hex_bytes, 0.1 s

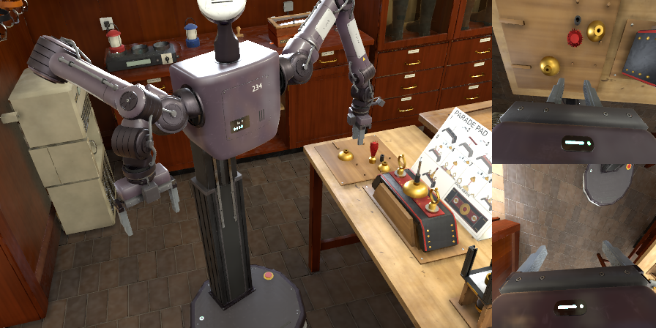R -265 653 753, 0 100 0, 81 0 59, 110. L 382 927 1477, 0 100 0, 22 0 -97, 37. Base. Camera 1061, -4 57 82, 100 7 0

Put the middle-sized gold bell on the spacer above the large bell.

8008008008008008000007E3729889800800800AA2800800800
